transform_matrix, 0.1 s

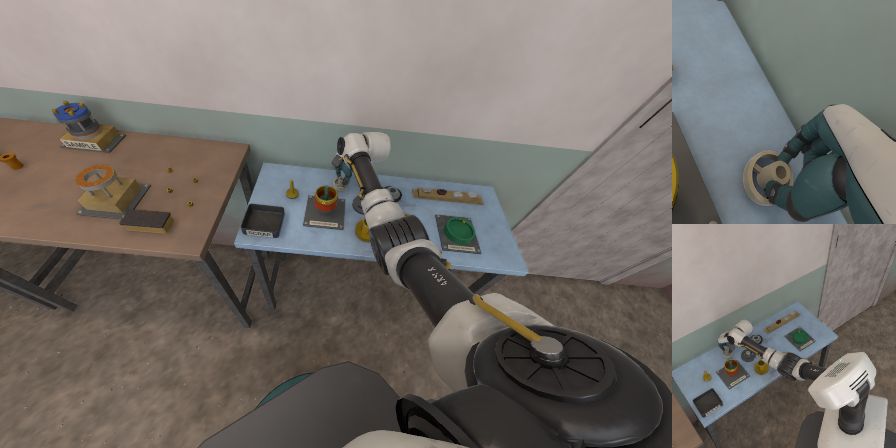R 674 -430 44, 0 0 -100, 100 0 0, 8, tips 15 32 124, 15 64 125, 6 45 63, -10 43 56, -22 42 51. Base. Head -30 45. Camera 138 -45 655, 49 -35 -80, -49 -87 8
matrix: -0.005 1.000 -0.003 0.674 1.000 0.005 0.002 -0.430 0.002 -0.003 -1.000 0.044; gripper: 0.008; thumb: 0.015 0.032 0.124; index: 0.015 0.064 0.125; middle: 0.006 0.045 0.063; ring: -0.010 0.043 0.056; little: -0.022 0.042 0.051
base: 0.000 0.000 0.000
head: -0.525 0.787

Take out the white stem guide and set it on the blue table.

matrix: -0.006 1.000 0.000 0.674 1.000 0.006 0.000 -0.430 0.000 0.000 -1.000 0.043; gripper: 0.000; thumb: 0.016 0.048 0.119; index: 0.018 0.048 0.120; middle: 0.006 0.044 0.063; ring: -0.011 0.043 0.055; little: -0.021 0.041 0.051
